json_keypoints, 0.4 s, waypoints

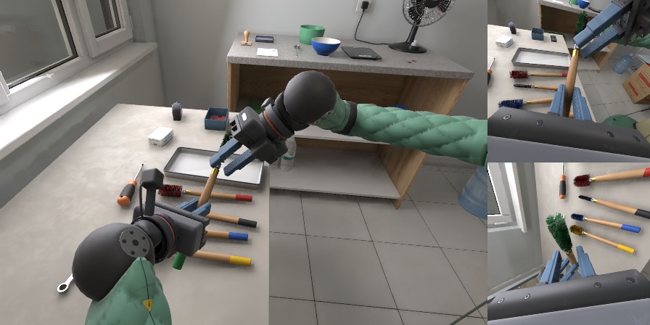R 794 -107 253, 69 17 -70, -61 -38 -69, 30. L 821 -34 199, -17 -89 -42, -98 18 0, 16. Camera 680 309 577, 14 -79 -59, -98 -20 4
{"right": {"points": [711.3, -128.3, 337.0, 809.4, -97.9, 270.1, 779.1, -117.0, 235.6]}, "left": {"points": [840.5, 72.7, 249.5, 802.9, -31.2, 199.4, 838.4, -37.8, 199.4]}}

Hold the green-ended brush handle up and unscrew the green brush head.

{"right": {"points": [713.1, -127.7, 336.0, 811.6, -97.3, 269.7, 781.2, -116.8, 234.7]}, "left": {"points": [840.9, 72.4, 249.9, 811.1, -32.9, 199.7, 830.8, -36.6, 199.7]}}
